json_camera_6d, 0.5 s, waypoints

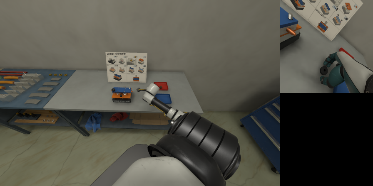R 79 31 860, 0 68 73, 3 -73 68, 38, tips 15 20 124, 24 73 125, 6 73 126, -10 41 66, -22 39 60. Base. Head -43 47. Camera 675, 0 -68 -73
{"arm": {"position": [0.079, 0.031, 0.860], "rotation": [-0.999, -0.025, 0.020, 0.032, -0.732, 0.681], "gripper": 0.038, "thumb": [0.015, 0.020, 0.124], "index": [0.024, 0.073, 0.125], "middle": [0.006, 0.073, 0.126], "ring": [-0.010, 0.041, 0.066], "little": [-0.022, 0.039, 0.060]}, "base": [0.000, 0.000, 0.000], "head": [-0.744, 0.820]}

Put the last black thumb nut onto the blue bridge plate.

{"arm": {"position": [0.079, 0.035, 0.864], "rotation": [-0.999, -0.025, 0.020, 0.032, -0.734, 0.679], "gripper": 0.023, "thumb": [0.015, 0.031, 0.124], "index": [0.023, 0.062, 0.125], "middle": [0.006, 0.061, 0.125], "ring": [-0.010, 0.040, 0.065], "little": [-0.021, 0.039, 0.060]}, "base": [-0.001, 0.000, 0.000], "head": [-0.743, 0.820]}
